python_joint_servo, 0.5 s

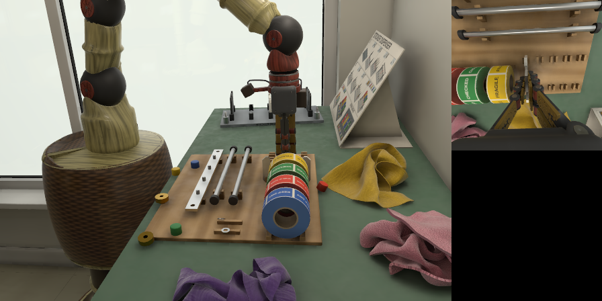R joints 19 14 25 90 0 51 -24, 580 -189 62, 1 0 -100, -8 100 0, 5. Torso joints 88. Camera 690 -1101 450, -25 90 -36, 97 24 -7
arm.servo_j([0.336, 0.240, 0.435, 1.563, 0.007, 0.896, -0.421])
arm.gripper.move(0.005)
torso.move(0.088)

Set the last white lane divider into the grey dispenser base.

arm.servo_j([0.318, 0.190, 0.406, 1.572, 0.006, 0.965, -0.441])
arm.gripper.move(0.000)
